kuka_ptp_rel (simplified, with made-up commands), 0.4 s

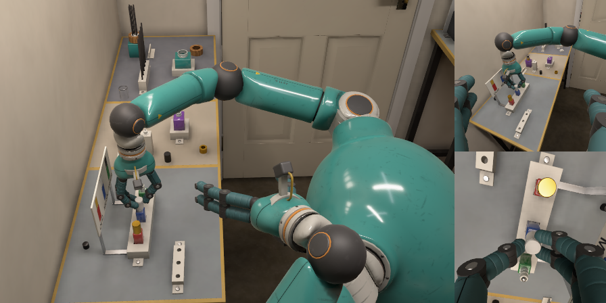R joints 127 32 -72 70 -82 97 -144, 554 36 96, 0 1 -100, 86 51 1, 9, tips 0 -13 145, 12 13 145, -12 13 146. L joints 80 81 49 138 -57 95 -55, 271 204 374, 64 -69 -33, -76 -62 -17, 126, tips 0 75 145, 12 -74 147, -12 -74 147. Torso joints 359. Base. Camera 164 754 937, 18 -73 -66, -97 -24 0

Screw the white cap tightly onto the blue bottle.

R: PTP_REL {A1 0.34, A2 -0.12, A3 -1.48, A4 0.64, A5 0.16, A6 -1.25, A7 36.88}
R: GRIP(0.0)
